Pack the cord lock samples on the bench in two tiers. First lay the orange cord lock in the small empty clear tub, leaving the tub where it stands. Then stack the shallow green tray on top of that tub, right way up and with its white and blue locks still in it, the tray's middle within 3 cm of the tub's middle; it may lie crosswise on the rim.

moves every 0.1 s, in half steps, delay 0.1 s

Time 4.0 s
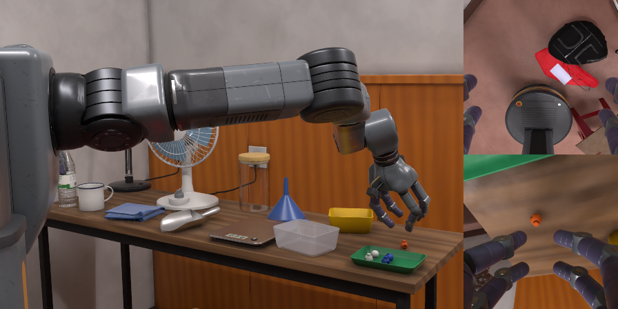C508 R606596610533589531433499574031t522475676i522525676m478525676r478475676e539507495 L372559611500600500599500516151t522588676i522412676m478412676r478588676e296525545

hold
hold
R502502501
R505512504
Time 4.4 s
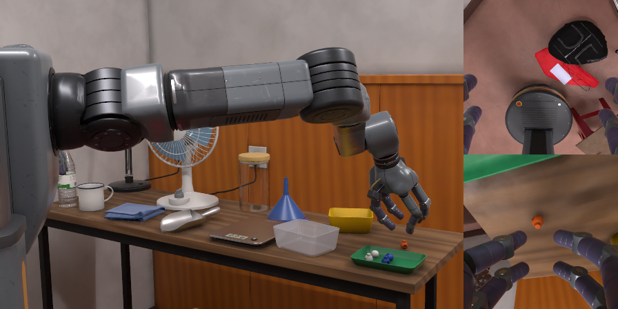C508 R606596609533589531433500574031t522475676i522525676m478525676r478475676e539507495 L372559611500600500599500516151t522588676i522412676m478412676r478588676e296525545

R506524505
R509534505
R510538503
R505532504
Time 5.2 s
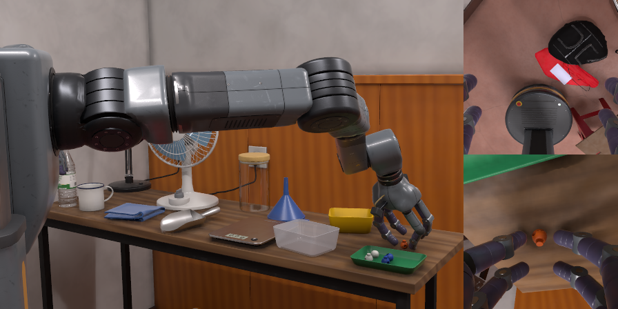C508 R609607610533589531433500574031t522475676i522525676m478525676r478475676e539512500 L372559611500600500599500516151t522588676i522412676m478412676r478588676e296525545

hold
R502502501
R503504502
hold
hold
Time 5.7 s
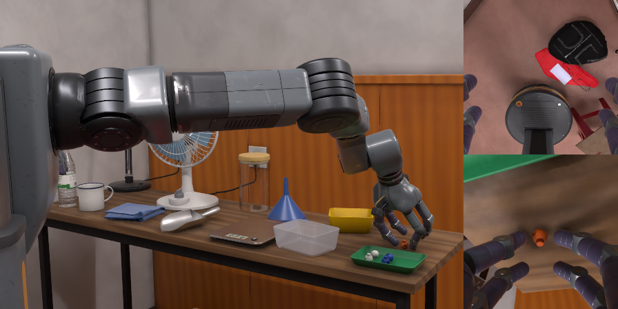C508 R609607611533589531433500574031t522475676i522525676m478525676r478475676e538512500 L372559611500600500599500516151t522588676i522412676m478412676r478588676e296525545

Rt500503500i500497500m500496500r500504500
Rt500504500i500496500
Rm500496500r500504500
Rt500504500i500496500m500496500r500504500
Rt500504500i500496500m500496500r500504500
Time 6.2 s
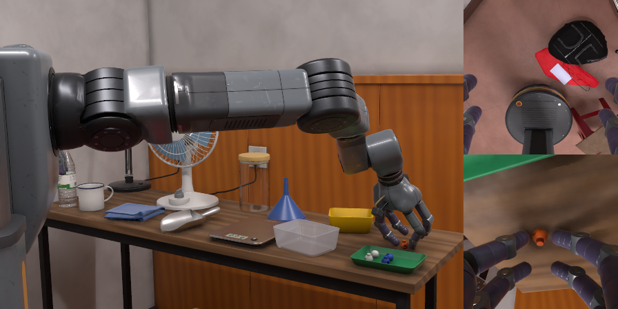C508 R609607611533589531433500574025t522478676i522522676m478522676r478479676e538512500 L372559611500600500599500516151t522588676i522412676m478412676r478588676e296525545

Rt500504500i500496500m500496500r500504500
Rt500504500i500496500m500496500r500504500
Rt500504500i500496500m500496500r500504500
Rt500504500i500496500m500496500r500504500
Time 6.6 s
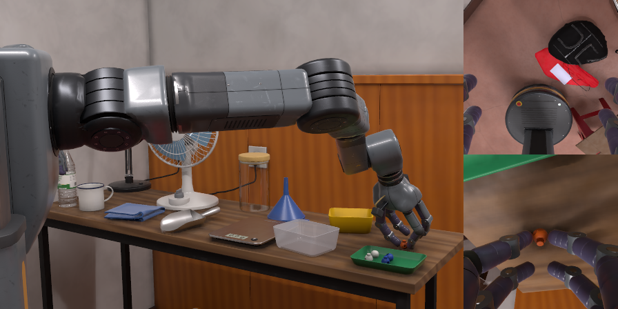C508 R609607611533589531433500574016t522482676i522518676m478517676r478483676e538512500 L372559611500600500599500516151t522588676i522412676m478412676r478588676e296525545

Rt500499500i500501500m500495500r500505500
Rt500499500i500501500m500495500r500505500
Rm500495500r500505500
Rm500495500r500505500
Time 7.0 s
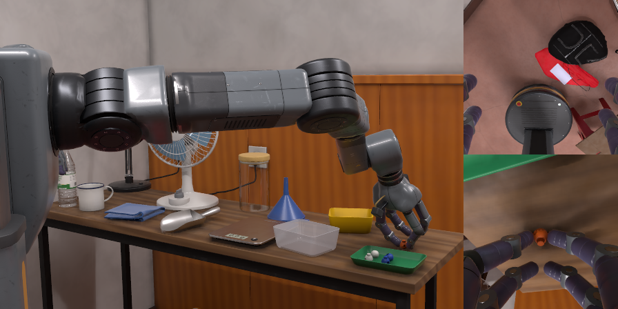C508 R609607611533589531433500574015t522483676i522518676m478512676r478488676e538512500 L372559611500600500599500516151t522588676i522412676m478412676r478588676e296525545

Rm500495500r500505500
Rt500503499i500496499m500497498r500503498
Rt500505498i500492497m500494496r500506496
hold
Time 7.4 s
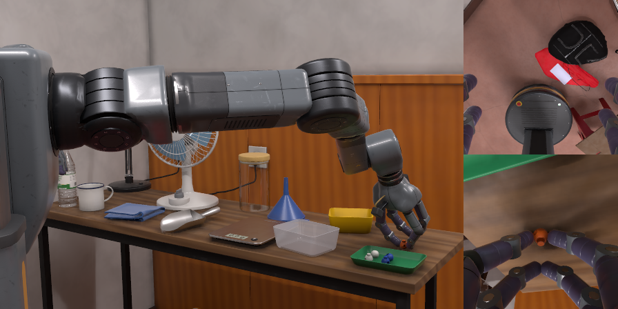C508 R609607611533589531433500574014t522484676i522517676m478508676r478492676e538512500 L372559611500600500599500516151t522588676i522412676m478412676r478588676e296525545

Rt500505499m500494498r500506498
Ri500493498m500494498r500506498
hold
Rt500505498
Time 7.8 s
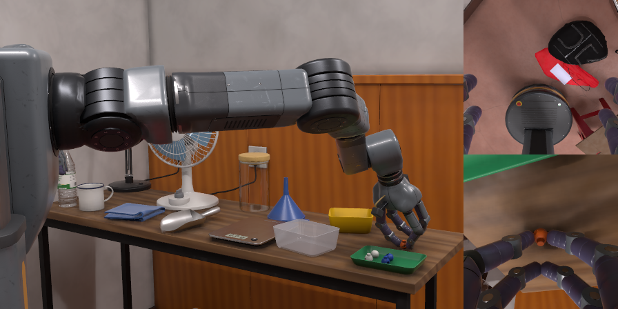C508 R609607611533589531433500574012t522485676i522516675m478508675r478492675e538512500 L372559611500600500599500516151t522588676i522412676m478412676r478588676e296525545

hold
R502498501
R499492502
R493480502t500504499i500494498m500495498r500505498
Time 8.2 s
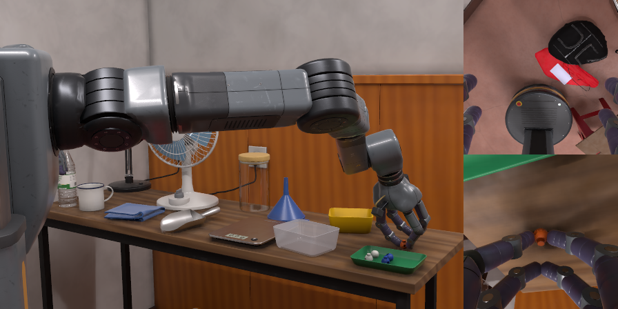C508 R609607611533589531433500574012t522485676i522517675m478508675r478492675e538512500 L372559611500600500599500516151t522588676i522412676m478412676r478588676e296525545

R484464501t500502499i500496499m500497499r500503499
R470444500
R457430500499500502500
R440428502
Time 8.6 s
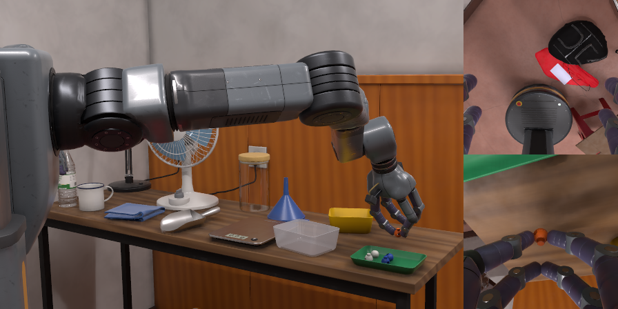C508 R604597611533589531433500574013t522484676i522517676m478508675r478492675e539509497 L372559611500600500599500516151t522588676i522412676m478412676r478588676e296525545

R424436504e502482468
R412450506497500500500t500503499i500495498m500496498r500504498
R405464505498500503500t500504499i500494498m500495498r500505498
R398482505i500493498
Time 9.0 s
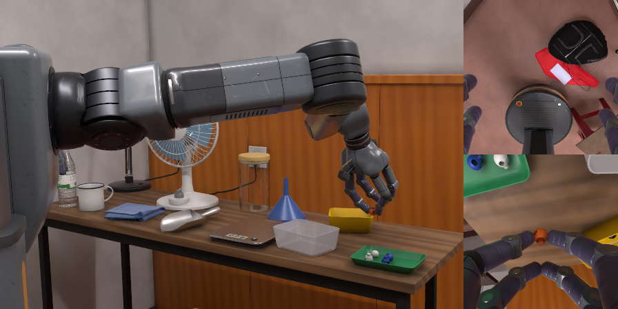C508 R587584612533589530433500574013t522484676i522517676m478508675r478492675e539504489 L372559611500600500599500516151t522588676i522412676m478412676r478588676e296525545

R395494505498500503500t500505498m500494497r500506497
R395506505
R398512505
R405520505498500503500i500492498m500494498r500506498
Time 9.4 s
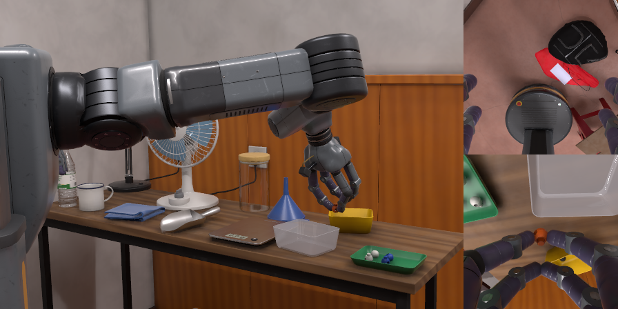C508 R564584613532590529433500574012t522485675i522516676m478508675r478492675e539502487 L372559611500600500599500516151t522588676i522412676m478412676r478588676e296525545

R416526504t500503499i500495498m500496499r500504499
R439528504m500497499r500503499
R460524502
R482514501
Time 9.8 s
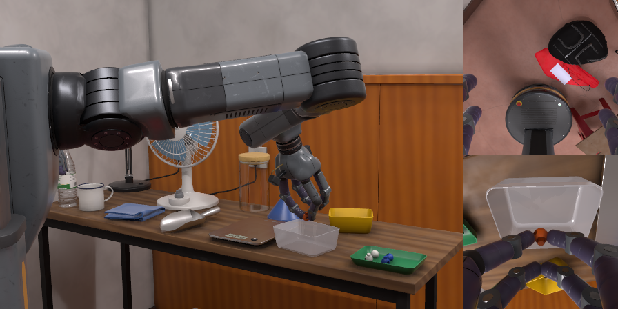C508 R548589614531591528433500574013t522484676i522516676m478508675r478492675e539503490 L372559611500600500599500516151t522588676i522412676m478412676r478588676e296525545

hold
hold
hold
R500512500
R500526500
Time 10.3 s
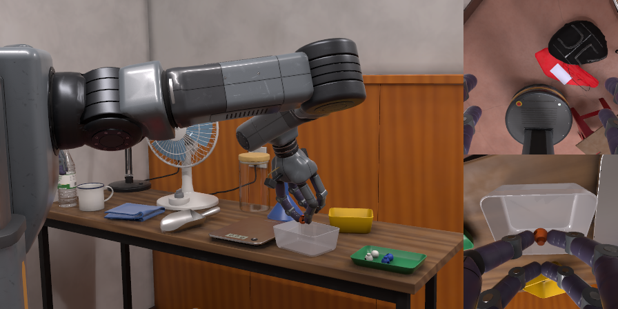C508 R546590614531591528433500574013t522484676i522517676m478508675r478492675e539504491 L372559611500600500599500516151t522588676i522412676m478412676r478588676e296525545

R498538499500498500500
R500546500
R500546500
R500540500
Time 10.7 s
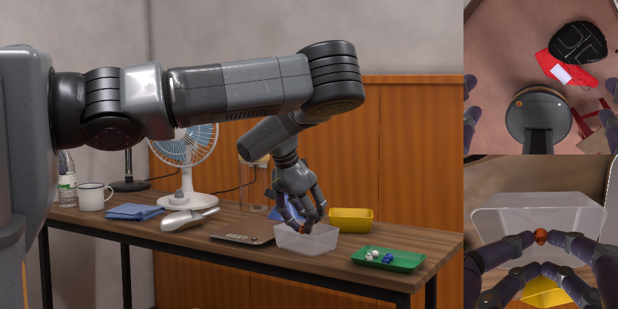C508 R546599614530591528432500573013t522484676i522517676m478508675r478492675e539505493 L372559611500600500599500516151t522588676i522412676m478412676r478588676e296525545

R498532499
R500520497
R500508500
R500502500
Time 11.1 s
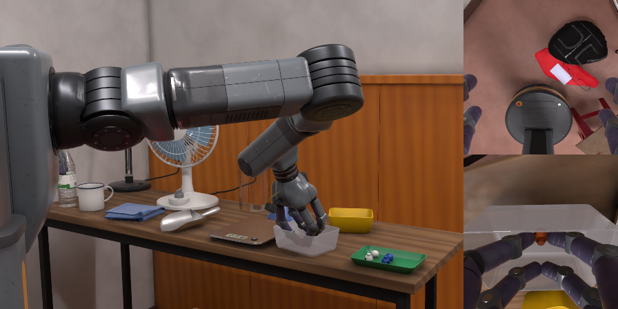C508 R546606614531591528432500573013t522484676i522517676m478508675r478492675e539506495 L372559611500600500599500516151t522588676i522412676m478412676r478588676e296525545

hold
hold
Rt500501499i500498499m500498499r500502499
Rt500499500i500499500m500499500r500501500
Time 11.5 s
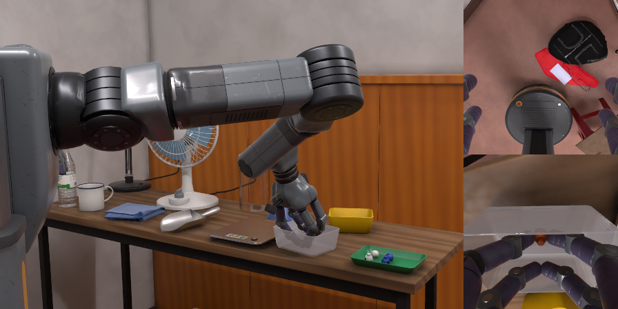C508 R546606614531591528432500573013t522484676i522517676m478508675r478492675e539506495 L372559611500600500599500516151t522588676i522412676m478412676r478588676e296525545

Rt500499500i500501500m500502500r500498500
Rt500498500i500503500m500503500r500497500
Rt500496500i500504500m500504500r500496500
Rt500495500i500506500m500510500r500490500
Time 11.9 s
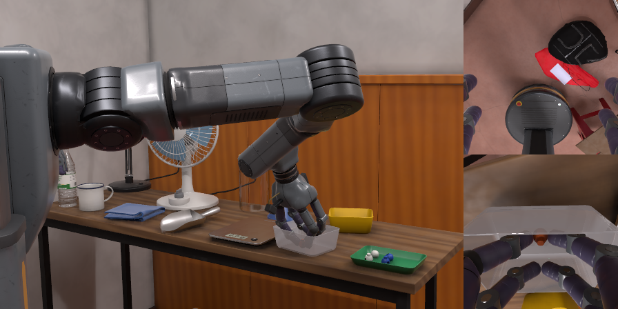C508 R546606614531591528432500573017t522482676i522518676m478510675r478490675e539506495 L372559611500600500599500516151t522588676i522412676m478412676r478588676e296525545

Rt500498500i500503500m500510500r500490500
Ri500501500
Ri500499500
hold
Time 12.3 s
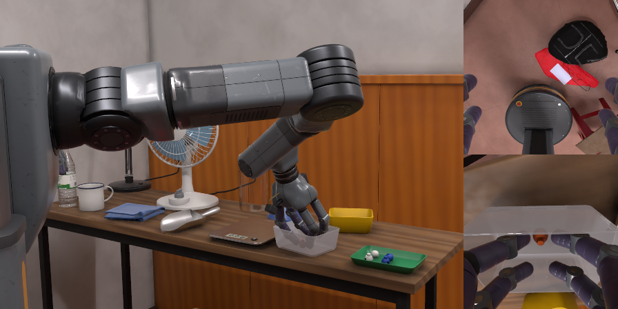C508 R546606614531591528432500573024t522479676i522522676m478520675r478480675e539506495 L372559611500600500599500516151t522588676i522412676m478412676r478588676e296525545

hold
hold
R500474500t500491500i500509500m500509500r500491500
R501446498t500483500i500517500m500518500r500482500e501492483
R505422496500506500500t500476500i500524500m500524500r500475500e501490476
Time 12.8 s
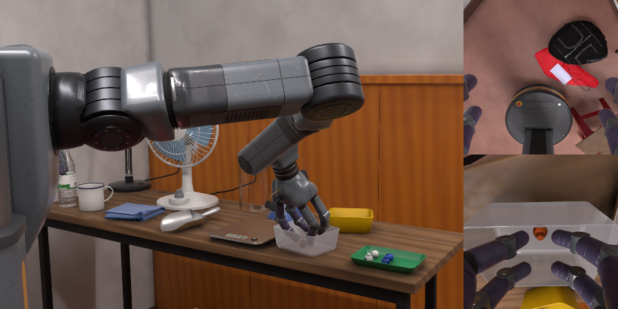C508 R546602614531591529432500573032t522474676i522525676m478525676r478475676e539506494 L372559612500600500599500516151t522588676i522412676m478412676r478588676e296525545

R510414490500512500500t500474500i500526500m500527500r500473500e501492476
R529424479500522500500t500474500i500527500m500527500r500473500e500488477
R543444467499532502500t500477500i500528500m500528500r500473500
R551466463497538500500t500482500r500480500
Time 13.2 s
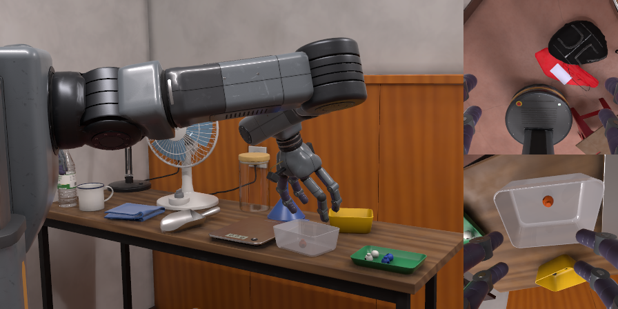C508 R551585610534591525442499582096t522441676i522557676m478557676r478443676e539503489 L372559611500600500599500516151t522588676i522412676m478412676r478588676e296525545

R551478463498538499500t500489500
R549488462500536500500
R549494462500536500500
R548498464499538502500m500501500
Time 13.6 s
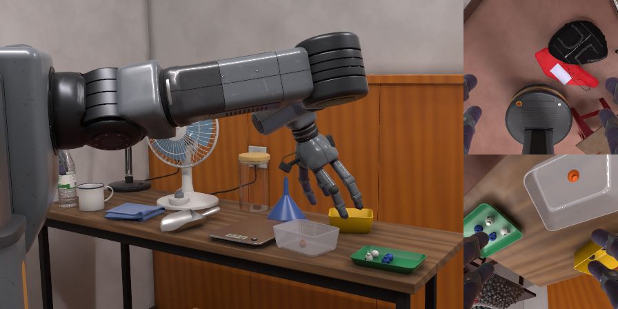C508 R563581601539591514468499595125t522427676i522572676m478572676r478428676e539501486 L372559611500600500599500516151t522588676i522412676m478412676r478588676e296525545

R547500465499538502500
R544502466498536499500
R544502466498536499500
R544502466500536500500
